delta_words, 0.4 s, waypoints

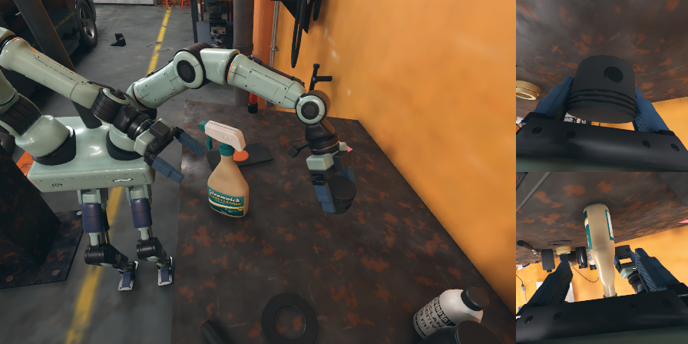R -144 440 485, 83 47 -32, 36 0 93, 94. L 223 467 416, 39 82 -42, 73 0 68, 81. Camera 559, 4 69 72, 100 -6 0

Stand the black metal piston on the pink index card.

R right 0 L right 36 down 14 away 145 ccw 13 close 10
